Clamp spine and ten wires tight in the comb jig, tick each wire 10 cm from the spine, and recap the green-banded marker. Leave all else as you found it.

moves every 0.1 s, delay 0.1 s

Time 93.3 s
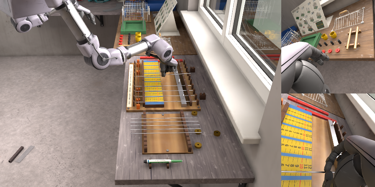C532 R531670570493600502546502589000t515540608i521551610m505544568r488541560l473539555e455614507 L406637689500600500424500434096t515512623i526395624m505394625r484394622l460398603e331611620

hold
R500506500500500502500
R499513500500500503500
R500516500500500503500
R499517500500500503500
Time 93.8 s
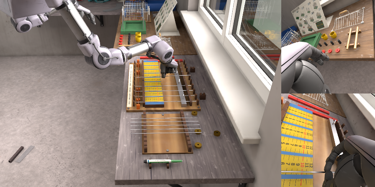C532 R531673569491600502546503589000t515540608i521551610m505544568r488541560l473539555e456614508 L406637689500600500424500434096t515512623i526395624m505394625r484394622l460398603e331611620

R500515500
R500512500
R500506500
hold
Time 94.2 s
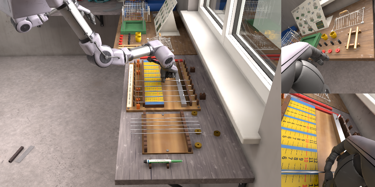C532 R531679570488599502546504589000t515540608i521551610m505544568r488541560l473539555e458613510 L406637689500600500424500434096t515512623i526395624m505394625r484394622l460398603e331611620

hold
Rt501502499i500497499
Rt500499500i500499500
Ri500501500
